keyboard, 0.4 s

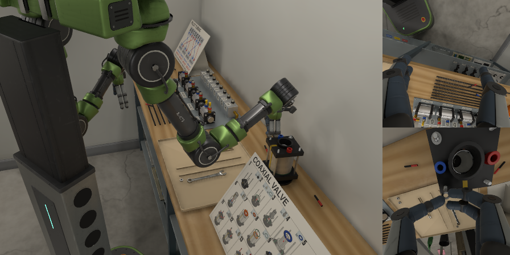R 318 729 1060, 1 100 0, 7 0 -100, 3, tips 0 -11 129, 12 12 131, -12 7 130. L -339 740 1368, 0 100 0, -46 0 89, 126, tips 0 75 145, 12 -74 147, -12 -74 147. Base. Camera 1780, 0 55 83, 100 -1 0

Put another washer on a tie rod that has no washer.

R> d1 f7 e1 j1 x3
